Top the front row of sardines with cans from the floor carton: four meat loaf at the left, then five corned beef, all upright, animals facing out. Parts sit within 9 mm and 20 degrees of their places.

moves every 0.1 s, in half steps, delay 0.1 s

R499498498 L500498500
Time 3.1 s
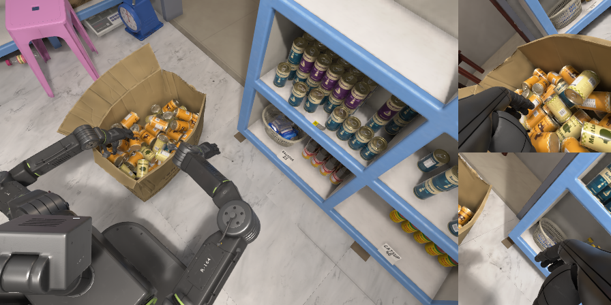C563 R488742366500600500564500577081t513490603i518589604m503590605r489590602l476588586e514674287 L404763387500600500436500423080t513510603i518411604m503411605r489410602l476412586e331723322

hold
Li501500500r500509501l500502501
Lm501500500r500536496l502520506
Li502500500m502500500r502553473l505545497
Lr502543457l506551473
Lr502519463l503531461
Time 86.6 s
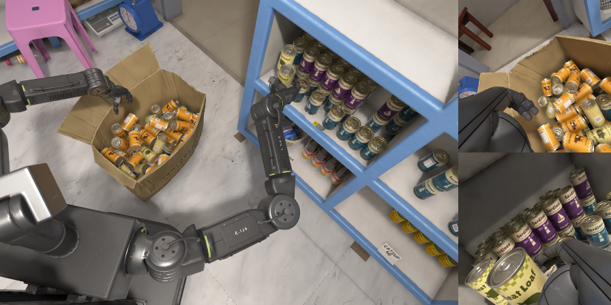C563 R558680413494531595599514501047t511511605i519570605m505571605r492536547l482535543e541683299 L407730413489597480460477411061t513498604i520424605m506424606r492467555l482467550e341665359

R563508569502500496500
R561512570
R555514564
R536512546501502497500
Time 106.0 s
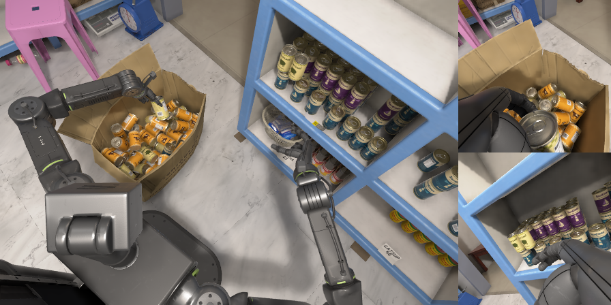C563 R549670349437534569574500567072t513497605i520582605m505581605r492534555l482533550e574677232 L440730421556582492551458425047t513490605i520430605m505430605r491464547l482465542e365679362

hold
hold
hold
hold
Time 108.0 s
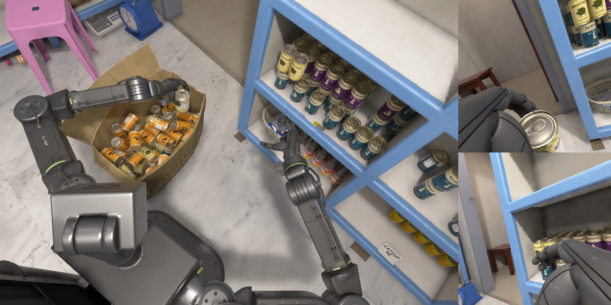C563 R538671353441548565554463576072t513497605i520582605m505581605r492534555l482533550e575679239 L469708410537593508449528419047t513490605i520430605m505431605r491464547l482465542e369678365

R473502506511490476500 L563454450547570510500
R473502506511488476500 L563456446548570512500
R474502505510488475500 L560458445548572512500t502465489i497519497m501517496
R473502506510488475500 L558460442547572510500
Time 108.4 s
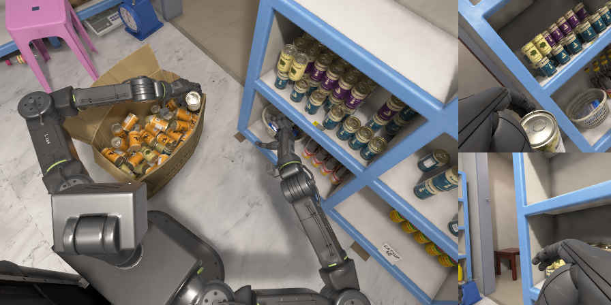C563 R533671355444552564543452577072t513497605i520582605m505581605r492534555l482533550e575679241 L480701402536591519420541457047t514490605i520430605m505431605r491464547l482465542e372676367

R473502506510490475500 L553462442547572510500
R473502506511490476500 L550466442547572510500
R474502505511490476500 L548470441547570510500
R474502505509490477500 L543472441545568511500
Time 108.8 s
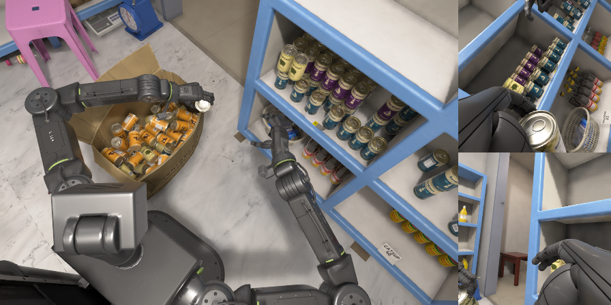C563 R529672356448556564530442576072t513497605i520582605m505581605r492534555l482533550e575679244 L489695393540587528409540505047t514490604i519430605m506431605r491464547l482465542e377674370

R474502505509490477500 L539474442544566510500
R476504503508490478500 L534476445543564511500
R476504503509490480500 L531478449541562509500t501465490i498518497
R479504504509490480500e501488509 L528480451540560510500
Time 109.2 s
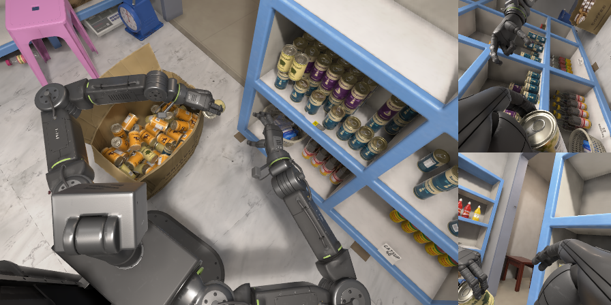C563 R525673357451560564518435574072t513497605i520582605m505581605r492534555l482533550e575679246 L495691384546582534417528548047t514490604i519430605m506431605r491464547l482465542e384673373

R479504504509490480500 L525482453539558508500
R481502503509492480500 L522484457536556508500
R481502503507492481500 L520486461536552508500
R481502503508492483500 L518486465534550509500e541488512
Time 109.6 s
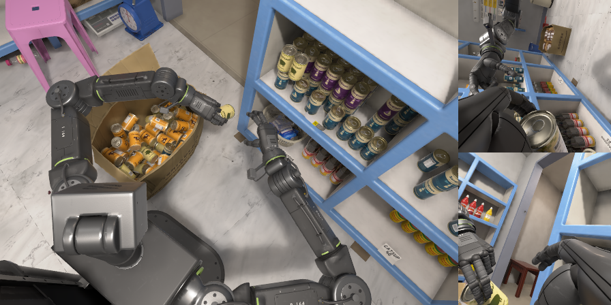C563 R522674358455562565506430571072t513497605i520582605m505581605r492534555l482533550e575677248 L500689376554577534437510577047t513490604i519430605m506430605r491464547l482465542e392673376

R481504503506492484500e499496510 L514486467533548507500e541486509
R482504502506492484500e499494510 L514488470531546508500e541488509
R482504502506494484500e499494510 L513490472529544508500e543490508
R484502501506494487500e499492510 L510490475529542508500e538490507
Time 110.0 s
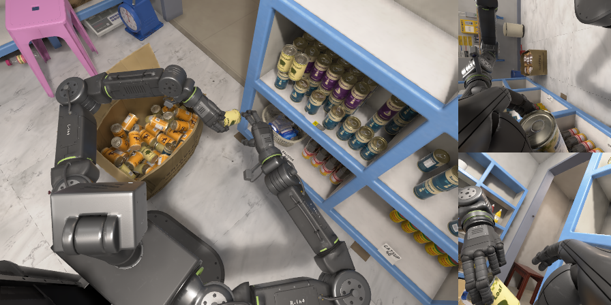C563 R519675358458563565496427569072t513497605i520582605m505581605r492534555l482533550e575676250 L503687371560573533460492591047t513490604i519430605m506430605r491464547l482465542e398671377

R488500500503496491500e500494507 L507492481519530504500e527492504
L502494489
hold
hold
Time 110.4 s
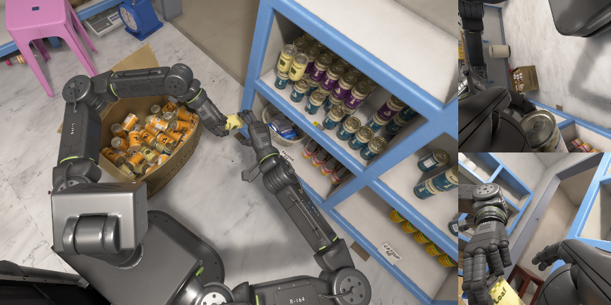C563 R518675359460564565492427567072t513497605i520582605m505581605r492534555l482533550e575675251 L504686369562572531473483595047t513490604i519430605m506430605r491464547l482465542e402670378

hold
hold
hold
L497498499
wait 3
R492522517499496510500
R482544535499494520500
R473560551500494522500
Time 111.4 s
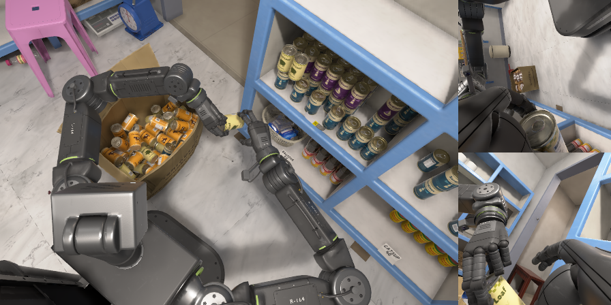C563 R517677360457563565493427567072t513497605i520582605m505581605r492534555l482533550e574678253 L503686369562572531473483595047t513490604i519430605m506430605r491464547l482465542e401670378

R468558554499496517500t500502500i500498500m500498500
R466548548t500504500i500495500m500495500 L499498498
R470538538500498504500t500504500
R479524523t500504500i500496500m500495500
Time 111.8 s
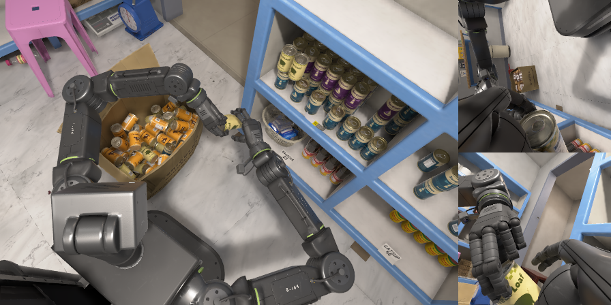C563 R512686369450559563498427568066t513500605i520578605m505578605r492534555l482533550e571689263 L503686369562572531473483595047t513490604i519430605m506430605r491464547l482465542e402670378

Rt500504500i500496500m500495500
Ri500495500m500495500
Rt500503500i500496500m500495500
Rt500503500i500496500m500495500
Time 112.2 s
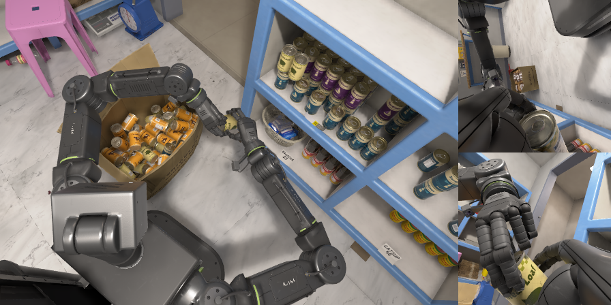C563 R510688371449559563498426568056t513504605i520573605m505572606r492534555l482533550e570691264 L503686369562572531473483595047t513490604i519430605m506430605r491464547l482465542e402670378

Rt500503500i500495500m501500500 Lt500465490i499518497m499517496
Rt500504500i501500500
Ri500501500
Rt500504500 L499498498502500499500
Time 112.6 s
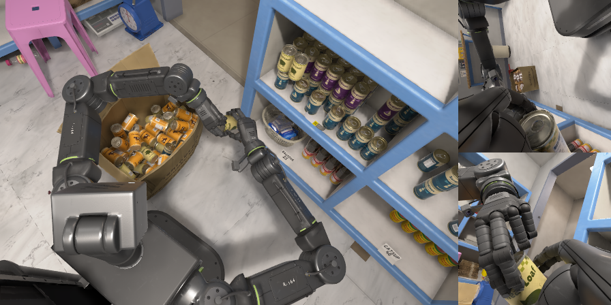C563 R510688371449559563498426568052t513507605i520571605m506572606r492534555l482533550e570691264 L503686369562572531473483595047t511490604i520431605m506430606r491464547l482465542e401670378

Rt500504500 Lt502473494i499513498m499514497
Rt501511499i500494500m499494499r500500499l500500499 Lt501491499i499504500m500505499
Rt502523496i499487499m499487497r500500497l500500498 Lt500501500i500499500m500499500
Rt503533491i499481497m499482495 Lt500501500i500499500
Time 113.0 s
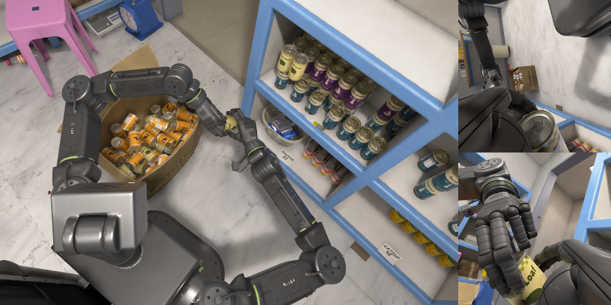C563 R510689371449559563498426568049t513510605i520571605m505571605r492534555l482533549e570691264 L503686369563572531473483595048t511491604i520430605m506430606r491464547l482465542e401670378

Rm500483496l501500498 Lt500501500i500498500m500498500
Rt502535490i499481497m500482496r500500498l501500498 Lt500501500i500498500m500498500
Rr500500498 Lt501505500i500495500m500495500r500500501l500501501
Rr499500498l500500498 Lt501510500i499490500m500490500r500502503l501502502
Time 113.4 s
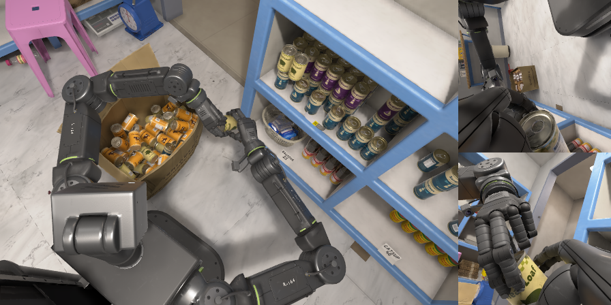C563 R510689371449559563498426568047t513510605i520570605m506570605r492534552l483533547e570691264 L503686369563571531473483595053t511493604i521427605m506427606r491464547l482465542e401670378

Lm500492500r500501505l500501503
Rr500500498l500500498 Lt501505500i499496500m499497500r500501503l500501503
Lt501501500i500501500r500500502l500501505
Li500502500m500502500r500500502
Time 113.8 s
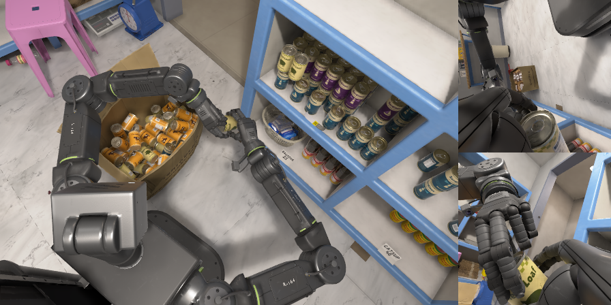C563 R510689371449559563498426568047t512510605i520569605m506570605r492534549l482533545e570691264 L503686369563571531473483595071t512502604i520418605m505419606r491466551l482467546e401670378

Rr500501498l500501499 Lt500499500
Lr500500502
Lr500500502
Ll501500501
L496496498t500499500m500499499
Rt504535489r499501499l500501499 L480480491t500494501i500503501m500502500l501500500
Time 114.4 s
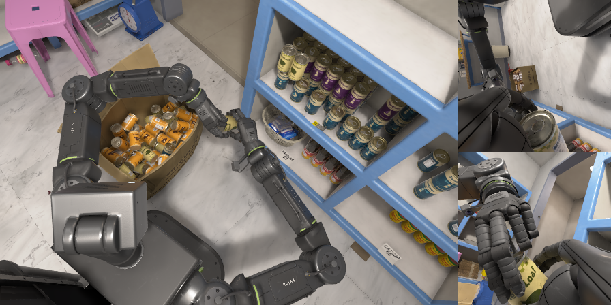C563 R510689371449559563498426568047t512510605i520569605m506570605r492535547l482534543e570691264 L503686369563571531473483595068t513501604i520420605m506421606r491466555l482467550e401670378

R501496502501502502500 L461466484498496501500t500499500i500501500m500501500
R516488514500512512500 L440478488496480500500
R533480529502522525500 L427504501491464501500
R552474540502532537500 L429544519487452501500
